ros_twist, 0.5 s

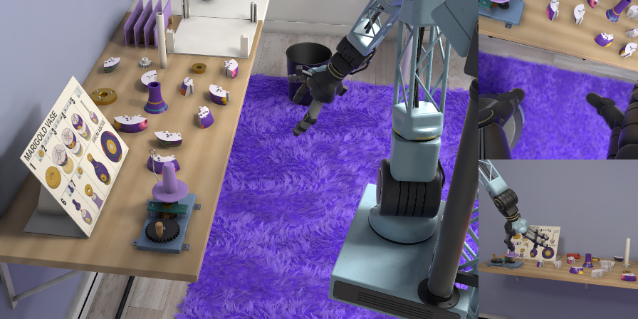R 433 -347 222, 53 1 -85, 32 -93 19, 105, tips 0 -69 176, 30 122 160, 0 59 178, -30 122 160. Base. Camera -52 1368 1388, 29 -74 -60, -93 -36 0

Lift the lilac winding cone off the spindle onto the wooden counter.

twist: {linear: {x: 0.115, y: 0.154, z: 0.005}, angular: {x: 0.05, y: 0.20, z: -0.17}}
gripper: {position: 0.069}
thumb: {thumb_x: 0.000, thumb_y: 0.026, thumb_z: -0.001}
index: {index_x: 0.000, index_y: 0.000, index_z: 0.000}
middle: {middle_x: 0.000, middle_y: -0.034, middle_z: 0.000}
ring: {ring_x: 0.000, ring_y: 0.000, ring_z: 0.000}
cmd_vel: {linear: {x: 0.000, y: 0.000}, angular: {z: 0.000}}
